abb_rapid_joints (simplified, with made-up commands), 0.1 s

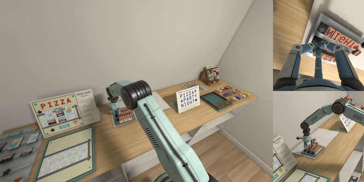R joints -13 52 69 -1 54 109, 608 142 70, 0 0 -100, -9 -100 0, 3, tips 0 -10 144, 8 4 143, -8 4 144. Torso joints 311. Base. Camera 49 178 736, 73 -30 -62, -38 -93 0
MoveAbsJ [-12.9,51.9,69.0,-1.3,54.2,108.5], v10, fine, tool0;
g_MoveTo 2.5;
Set_thumb [0.0,-10.1,144.3];
Set_index [8.2,4.1,143.4];
Set_middle [-7.5,4.1,143.8];
Set_torso [311.1];
Set_base [0.0,0.0,0.0];

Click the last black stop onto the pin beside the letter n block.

MoveAbsJ [-9.8,52.3,67.7,-1.0,55.0,115.8], v200, fine, tool0;
g_MoveTo 32.2;
Set_thumb [0.0,-24.1,146.6];
Set_index [20.9,11.7,146.4];
Set_middle [-20.8,12.2,146.9];
Set_base [-0.1,0.0,0.0];
